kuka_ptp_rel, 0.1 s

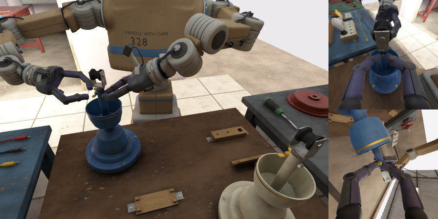R joints 68 72 -74 108 -13 39 6, 425 -191 988, 23 96 -14, -86 27 43, 13, tips 0 -25 146, 0 4 145. L joints 93 2 -77 57 -53 34 147, 448 -129 986, -17 -86 -49, -98 19 -1, 5, tips 0 11 146, 0 -11 146. Torso joints 393. Base. Camera 889 9 1263, -79 3 -61, 4 100 1

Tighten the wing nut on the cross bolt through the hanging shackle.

R: PTP_REL {A1 0.32, A2 -0.42, A3 -0.71, A4 -0.02, A5 0.30, A6 -0.38, A7 -11.87}
R: GRIP(12.8)
L: GRIP(0.0)
